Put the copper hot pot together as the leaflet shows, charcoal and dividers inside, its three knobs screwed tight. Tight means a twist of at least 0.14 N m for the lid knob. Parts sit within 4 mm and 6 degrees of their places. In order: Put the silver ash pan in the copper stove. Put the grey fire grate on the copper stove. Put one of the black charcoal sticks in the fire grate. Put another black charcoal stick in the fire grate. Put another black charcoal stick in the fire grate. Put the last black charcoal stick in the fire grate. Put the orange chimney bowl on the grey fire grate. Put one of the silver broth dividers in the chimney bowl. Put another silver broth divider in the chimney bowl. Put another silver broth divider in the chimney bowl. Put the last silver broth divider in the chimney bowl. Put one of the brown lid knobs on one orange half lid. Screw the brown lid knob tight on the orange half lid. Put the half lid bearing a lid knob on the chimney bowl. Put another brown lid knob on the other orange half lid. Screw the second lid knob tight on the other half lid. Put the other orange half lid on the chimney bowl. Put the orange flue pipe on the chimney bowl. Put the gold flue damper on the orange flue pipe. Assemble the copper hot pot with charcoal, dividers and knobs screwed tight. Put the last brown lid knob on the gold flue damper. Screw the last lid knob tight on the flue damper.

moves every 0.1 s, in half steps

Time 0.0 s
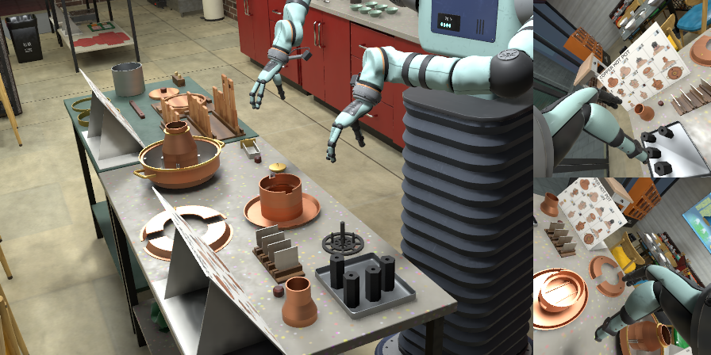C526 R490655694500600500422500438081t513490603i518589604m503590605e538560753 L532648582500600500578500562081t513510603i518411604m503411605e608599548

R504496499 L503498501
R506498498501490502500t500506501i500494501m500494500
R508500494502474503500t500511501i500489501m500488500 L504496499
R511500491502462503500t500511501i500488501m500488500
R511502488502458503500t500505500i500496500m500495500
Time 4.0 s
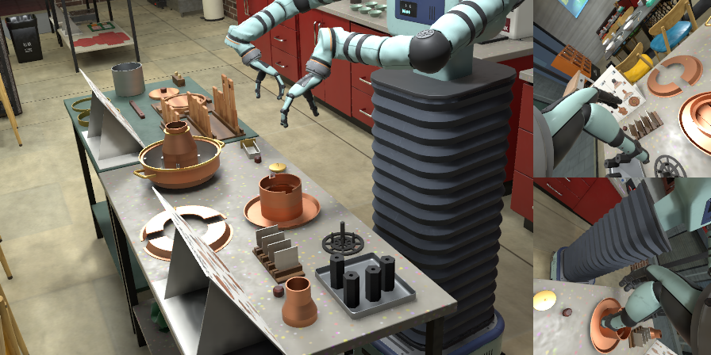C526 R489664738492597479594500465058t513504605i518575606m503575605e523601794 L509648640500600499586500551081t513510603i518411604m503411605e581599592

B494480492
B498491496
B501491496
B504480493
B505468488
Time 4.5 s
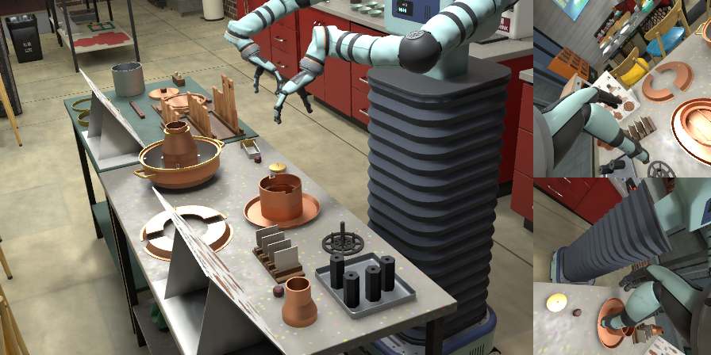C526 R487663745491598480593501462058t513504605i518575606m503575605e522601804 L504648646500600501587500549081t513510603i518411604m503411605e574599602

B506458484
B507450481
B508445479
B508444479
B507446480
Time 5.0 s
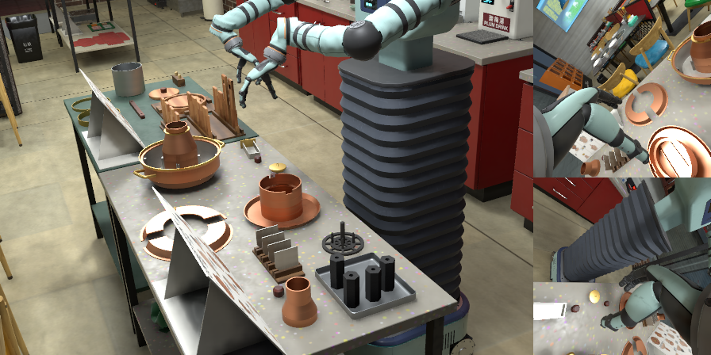C526 R472665782490597480589499455058t513504605i518575606m503575605e513601833 L481648682500600499591500542081t513510603i518411604m503411605e550599627

B507452481
B506461484
B504471489
B502482494
hold
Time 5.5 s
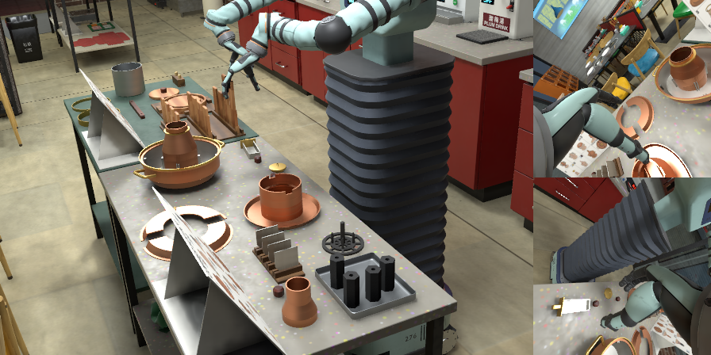C526 R465664801489597480587500451058t513504605i518575606m503575605e508601854 L470648701500600499592500538081t513510603i518411604m503411605e535599645

R507494493
hold
hold
hold
hold
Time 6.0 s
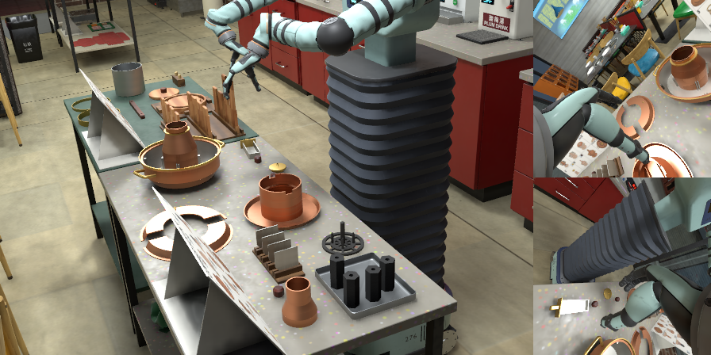C526 R466664799489597481587500451058t513504605i518575606m503575605e508601853 L471648699500600500592500538081t513510603i518411604m503411605e534599646

hold
hold
hold
hold
R503498498 L503500498
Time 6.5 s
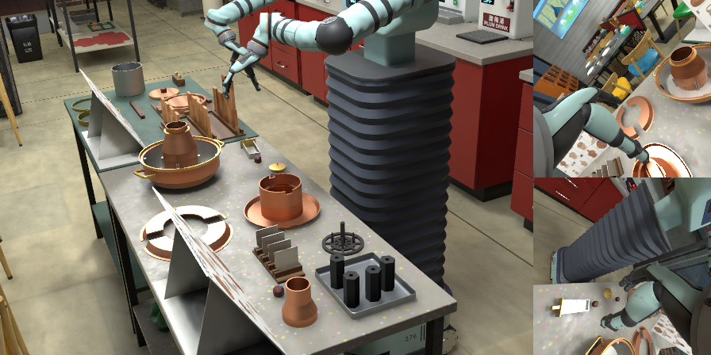C526 R466664800489597481587500451058t513504605i518575606m503575605e508601854 L471648700500600500592500538081t513510603i518411604m503411605e535599646

R503510501e499518498 L503510501e502528506
R501526502e501536497 L501526502e506556506
R503542501e501548497 L502542499e506572506
R503548498e498552497 L502548499e509576506
R503542498e499546498 L503542498e504568507
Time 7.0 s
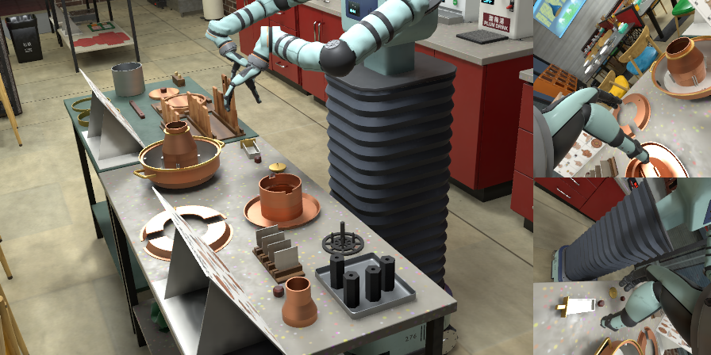C526 R466675800489597480587500451058t513504605i518575606m503575605e508611853 L471659700501600500592500538081t513510603i518411604m503411605e536613647

R503532498e498538501 L503534498e502556503
R503530498e497538499 L503532498e501556504
R503532501e497540499 L504534499e502562506
R503534501e497540499 L503534501e503568508
R502528499e497536502 L502528499e501568509
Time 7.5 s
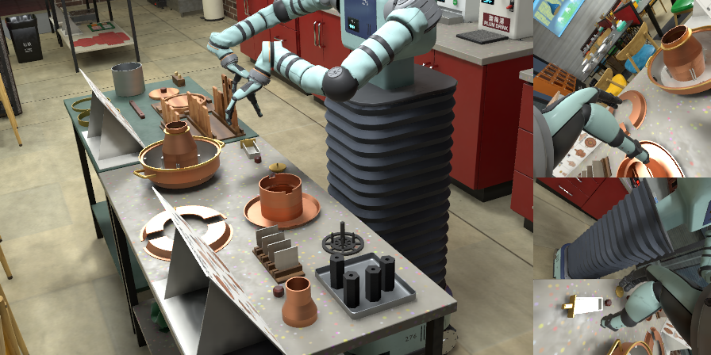C526 R466685800489597480587500451058t513504605i518575606m503575605e508622853 L471669700500600500592500538081t513510603i518411604m503411605e537631648

R502512499e497522502 L503512498e502556511
Le504532509
hold
hold
hold
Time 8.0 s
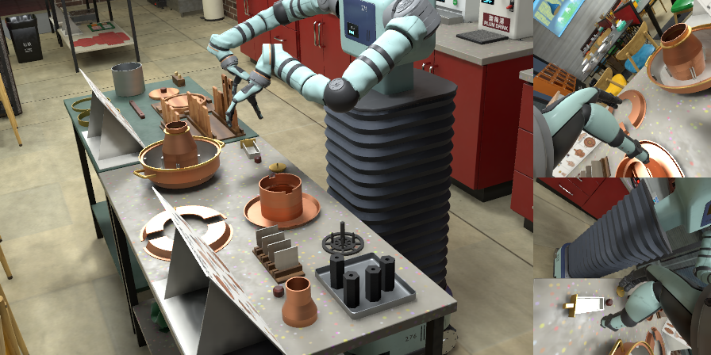C526 R466686800489597480587500451058t513504605i518575606m503575605e508625854 L471670700500600500592500538081t513510603i518411604m503411605e538639650

R503498498500498500500
R503496493498482501500
R504496488497466502500
R506496484497454502500 L502498499
R508500483496448501500
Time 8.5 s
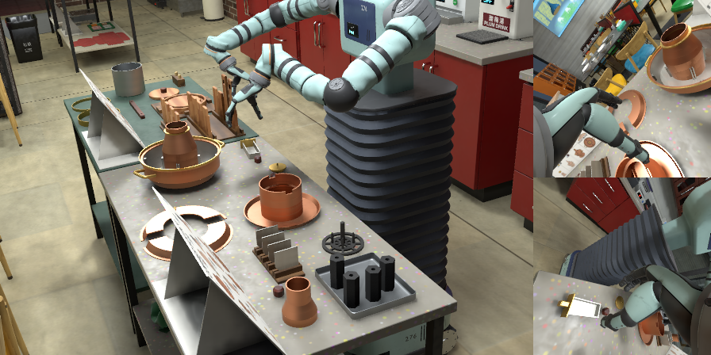C526 R467686797494597475598500478058t513504605i518575606m503575605e504626851 L471670700500600500592500538081t513510603i518411604m503411605e538639650

R508518483496448501500
R506538484496452501500
R507558486496456501500
R506574487497462502500
R505580489498474501500
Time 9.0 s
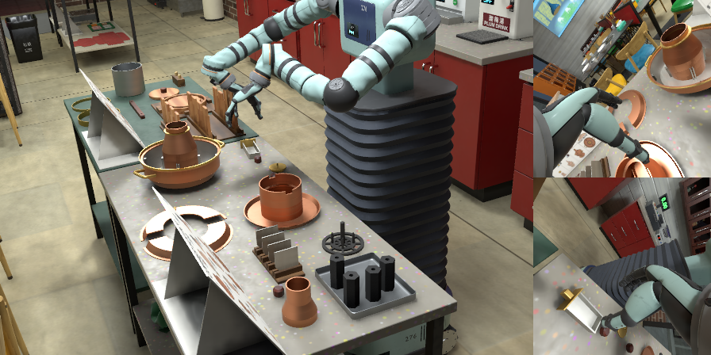C526 R468699793505595471598500517058t513504605i518575606m503575605e499636840 L471670700500600500592500538081t513510603i518411604m503411605e538639650

R506578494500486500500
R504564499
R504544499
R504522499
hold
